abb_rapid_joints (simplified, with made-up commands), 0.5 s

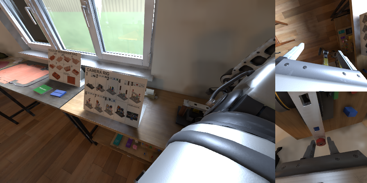R joints 7 133 -82 116 -83 41 -34, 6 -596 154, -45 -20 -87, 42 -91 0, 39. L joints 137 64 -118 116 -73 89 48, 392 281 337, 15 0 -99, 0 -100 0, 110. Torso joints 416. Base. Head -40 41. Camera 104 -54 537, 58 -48 -66, -64 -76 0
T_ROB_R: MoveAbsJ [7.3,133.0,-82.2,116.2,-83.3,40.7,-33.6], v10, fine, tool0;
T_ROB_R: g_MoveTo 39.2;
T_ROB_L: MoveAbsJ [136.8,64.2,-118.1,116.2,-72.7,89.3,47.8], v10, fine, tool0;
T_ROB_L: g_MoveTo 110.0;
Set_torso [416.4];
Set_base [0.0,0.0,0.0];
Set_head [-40.1,41.2];

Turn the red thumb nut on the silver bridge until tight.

T_ROB_R: MoveAbsJ [6.8,135.3,-84.8,120.7,-95.7,33.2,-48.4], v40, fine, tool0;
